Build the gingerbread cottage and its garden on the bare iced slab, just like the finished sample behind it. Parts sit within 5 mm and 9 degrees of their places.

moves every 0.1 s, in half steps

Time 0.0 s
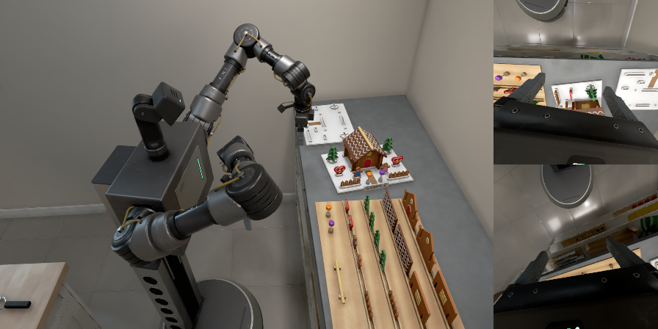C542 R481737447500600500522500598110e490647389 L536735547500600500522500598110e488642580

hold
R500494500 L500494500
R500482500e500482500 L500482500e500482500
R500464500e500464500 L500464500e500464500
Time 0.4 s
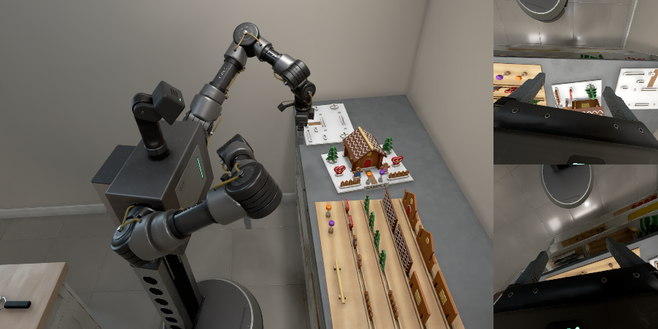C542 R482736447500600500522500598110e489646389 L536734547500600500522500598110e488641580

R499450498e499450498 L499448498e500450500
R497442499e496446498 L497442499e497448499
R497446499e497450499 L499446498e497450499
R500452500e500454500 L500452500e499454498
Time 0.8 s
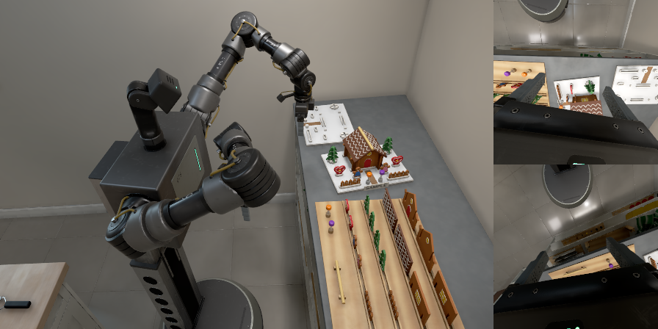C542 R481724447500600500522500598110e489636389 L536722547500600500522500598110e487631580

R502458499e500458500 L500458500e500456500
R502468499e504464502 L500468500e504462502
R500484500e505478504 L500484500e506476501
Le504492502
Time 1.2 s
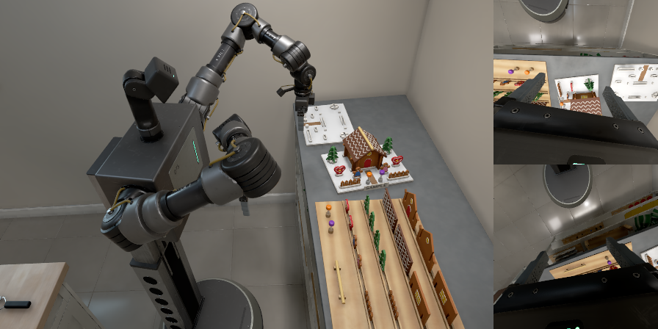C542 R481719447500600500522500598110e490629389 L536717547500600500522500598110e488624580

hold
hold
hold
hold
B500500502
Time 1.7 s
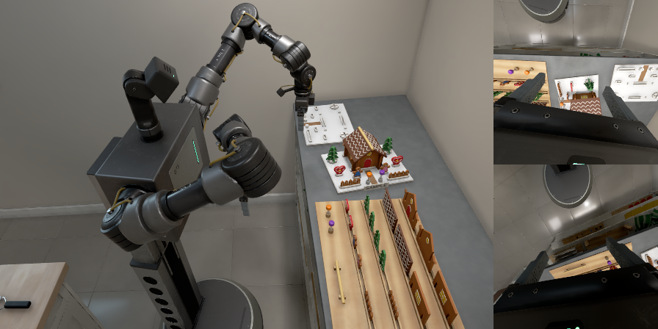C542 R481719447500600500522500598110e490629389 L536717547500600500522500598110e488624580

B500500509
B500500520
B500500532
L498500504 B500500542
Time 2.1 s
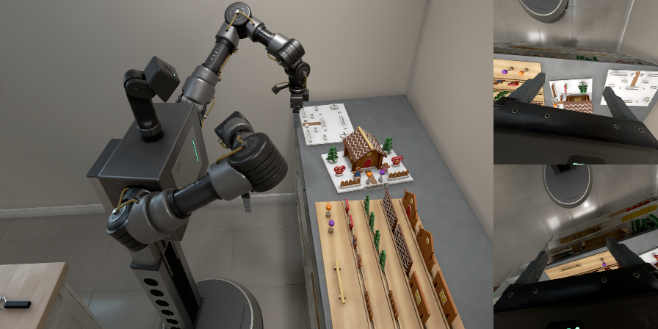C542 R482719452500600500515500599110e493629394 L530717556500600500515500599110e481624585

L496500505 B500500551
B500500560
R498498501 B500500567
L498498501 B500500572
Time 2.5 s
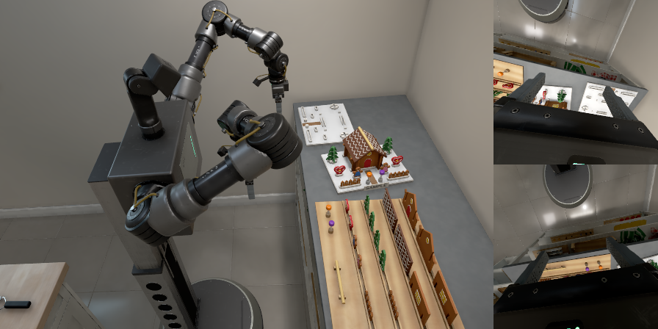C542 R482719467500600500497500600110e503629410 L510717577500600500497500600110e459624596

R498500501 B500500577
R498500501 B500500580
B500500581
L497500499 B500500582
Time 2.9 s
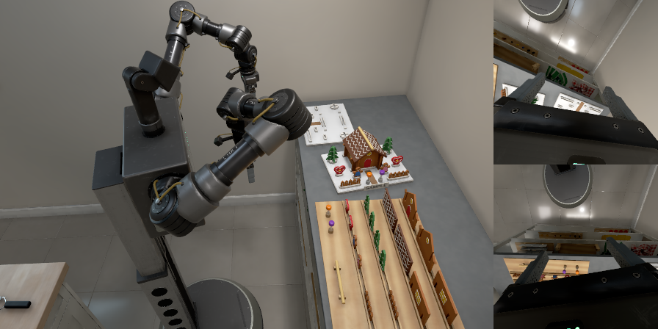C542 R479719483500600500476500597110e512629435 L483717597500600500476500597110e426624605

B500500580
L499498498 B500500578
B500500574
B500500568
